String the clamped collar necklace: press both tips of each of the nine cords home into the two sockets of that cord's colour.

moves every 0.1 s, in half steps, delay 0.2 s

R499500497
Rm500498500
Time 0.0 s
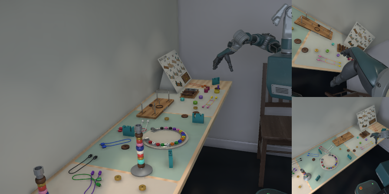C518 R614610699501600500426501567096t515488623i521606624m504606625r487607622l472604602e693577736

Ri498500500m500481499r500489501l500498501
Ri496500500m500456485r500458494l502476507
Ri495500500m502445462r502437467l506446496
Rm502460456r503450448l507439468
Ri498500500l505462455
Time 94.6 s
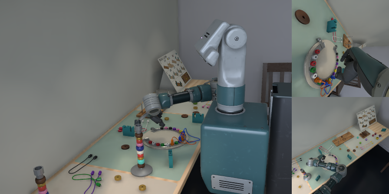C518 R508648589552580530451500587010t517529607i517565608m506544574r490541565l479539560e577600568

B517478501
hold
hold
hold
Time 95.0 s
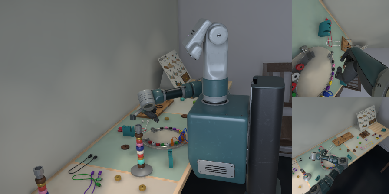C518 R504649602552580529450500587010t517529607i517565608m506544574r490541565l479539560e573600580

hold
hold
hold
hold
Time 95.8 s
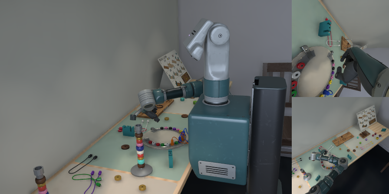C518 R504648601552580530450500587010t517529607i517565608m506544574r490541565l479539560e573600580

R439504458493486512500
R419506445491484516500
R405510437491482516500
R397510430489482515500
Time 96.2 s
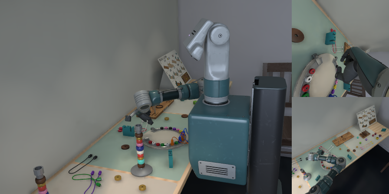C518 R493649594544585530444500583010t517529607i517565608m506544574r490541565l479539560e568603581

R395510429489482515500
R395510429488482514500e422522488
R395512429488482514500
R393510430488482514500
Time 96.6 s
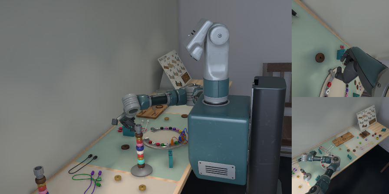C518 R471652580531591528433500575010t517529607i517565608m506544574r490541565l479539560e552609579

R394512431487482515500
R403516436487482515500
R413522442486482513500
R431524452490484510500
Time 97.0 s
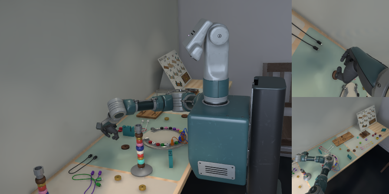C518 R449655565519596522425500566010t517529607i517565608m506544574r490541565l479539560e535614574

R446524462491488508500
R464524475494492506500
R479522484495494504500
R492514491
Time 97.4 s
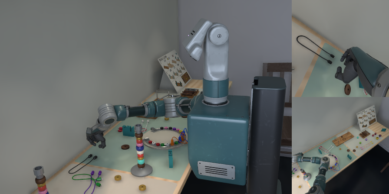C518 R435661556511598516418500558010t517529607i517565608m506544574r490541565l479539560e526619569

R498504496
hold
hold
R488500498e489494496
R472504496
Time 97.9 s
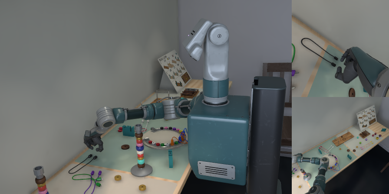C518 R432663554510598515417500556010t517529607i517565608m506544574r490541565l479539560e524621568

R459510495499502502500
R457518494
R464522498
R476528498502502501500
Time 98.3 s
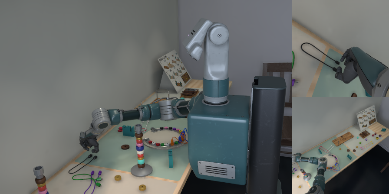C518 R426665554510599514418500557010t517529607i517565608m506544574r490541565l479539560e520620566

R488532498
R496534495
R501528498
R503518499
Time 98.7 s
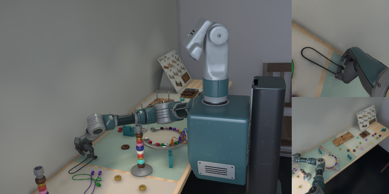C518 R421671554510598514418500557010t517529607i517565608m506544574r490541565l479539560e516623562

R501508498
hold
hold
hold
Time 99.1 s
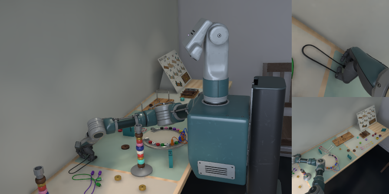C518 R421675554509599514418499557010t517529607i517565608m506544574r490541565l479539560e516625561

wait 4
R503500499
R502502501
R501504503
R501506503
R501506503
R501500498
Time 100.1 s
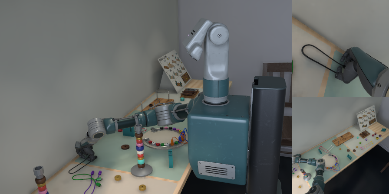C518 R421675554509599514418499557009t517529606i518564607m506544574r490541565l479539560e516625561

R502500497
hold
hold
Ri500501501
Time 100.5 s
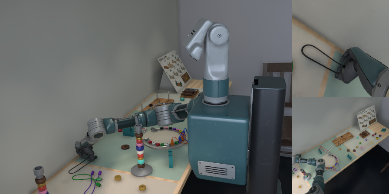C518 R421675554509599514418499557009t517530606i518564607m506544574r490541565l479539560e516625561

hold
Rt500502500i500498501
R504502498498500499500t500505500i500496501
R504504498i500495500
Ri501495500
R501504498501500498500i500496501
Rt500501500i500496501
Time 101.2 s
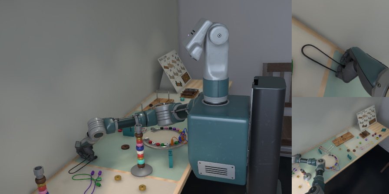C518 R422675554509599514418500558004t517533607i518561607m506544574r490541565l479539560e517625561

Rt500502500i500496501
Rt500503500i500495500
Rt500503500
Rt500503500i500496500
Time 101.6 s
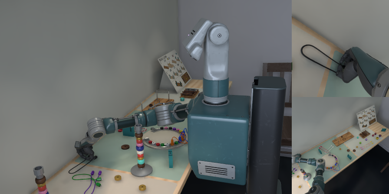C518 R421675555510599514418500558000t517536606i519556608m506544574r490541565l479539560e516625561

Rt500503500i500496500
Rt500504500
Rt500504500i501496500
Rt500505499i501496499
Rt500501499i500499500
R504500498t502511493i502490493m500500499r500500499l500500499
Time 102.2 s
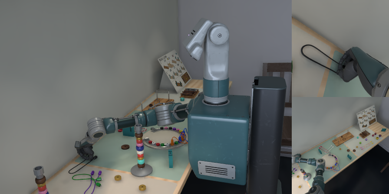C518 R421675554510599514418500558000t517539607i519552608m506544574r490541565l479539560e516625561

R504492498t503520485i504482486m500500497r500500497l500500497
R504478498t505526479i506477480l501500497
R505462496t505525480i506478481m500500497r500500497
R505448496t504521484i505481485m500500497r500500497l501501497
